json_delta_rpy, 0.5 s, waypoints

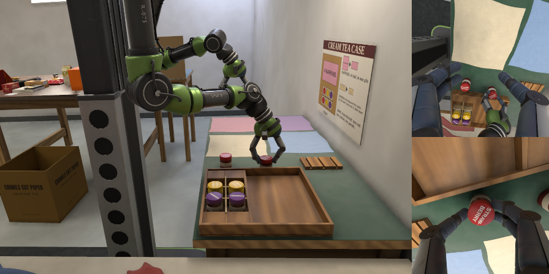R 430 -41 51, 0 0 -100, -98 18 0, 36, tips 0 -27 145, 12 26 147, -12 27 147. L 330 169 222, 0 0 -100, 100 8 0, 61, tips 0 40 145, 12 -39 146, -12 -39 146. Base. Camera 279 -957 487, -6 93 -35, 100 5 -5

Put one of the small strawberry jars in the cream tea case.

{"right": {"position": {"x": -1.2, "y": -1.0, "z": 30.1}, "grip": 0.17, "thumb": {"thumb_x": 0.0, "thumb_y": 12.1, "thumb_z": -3.1}, "index": {"index_x": 0.0, "index_y": -10.6, "index_z": -2.8}, "middle": {"middle_x": 0.0, "middle_y": -10.2, "middle_z": -2.6}}, "left": {"position": {"x": 0.1, "y": 0.0, "z": -0.1}, "thumb": {"thumb_x": 0.0, "thumb_y": 0.2, "thumb_z": -0.2}, "index": {"index_x": 0.0, "index_y": -0.1, "index_z": -0.2}, "middle": {"middle_x": 0.0, "middle_y": -0.4, "middle_z": 0.0}}, "base": {"forward": 0.1, "left": 0.0, "turn_left": 0.0}}
